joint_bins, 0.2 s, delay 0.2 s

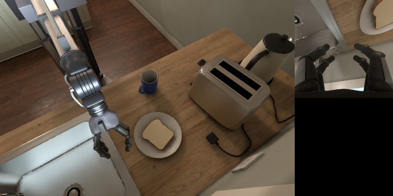R joints 1 147 199 -3 -51 -73, 1030 -21 117, 63 -5 -78, 24 96 14, 62, tips 18 -43 147, 18 34 147, -18 34 147, -18 -34 147. Torso joints 889. Camera 1214 -4 711, -43 26 -86, 53 85 -1

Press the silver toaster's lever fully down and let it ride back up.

120 120 119 124 153 154 69 128 134 126 128 114 124 128 113 124 128 142 124 128
